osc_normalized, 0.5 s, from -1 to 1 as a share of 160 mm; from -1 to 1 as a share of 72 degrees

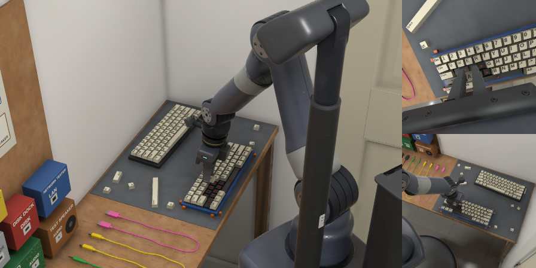R 441 69 72, 12 7 -99, 56 -83 1, 14. Base. Camera -745 835 1252, 68 -43 -59, -54 -84 -2

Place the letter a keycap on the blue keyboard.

[-0.075, 0.142, -0.102, -0.001, -0.001, -0.003, 0.81, 0.000, 0.000, 0.000]
